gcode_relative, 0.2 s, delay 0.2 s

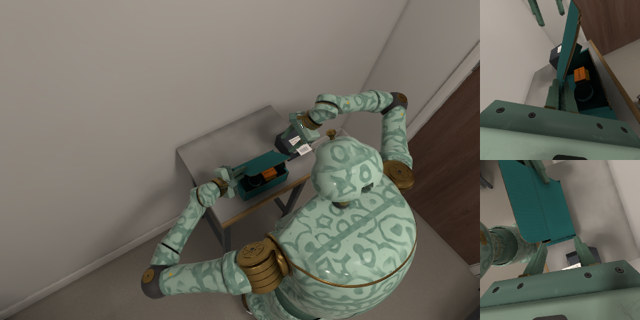R 422 -120 211, 19 41 -89, 98 -13 15, 52. L 441 61 133, 20 -94 -29, -69 7 -72, 7. Base. Camera 2 383 1076, 44 -30 -85, -53 -85 3

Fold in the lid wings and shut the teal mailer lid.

T1 G91 G1 X4.0 Y44.8 Z-2.1 A-5.9 B-1.6 C0.5 S52.0
T2 G91 G1 X0.0 Y0.0 Z0.0 A0.0 B0.0 C0.0 S6.2
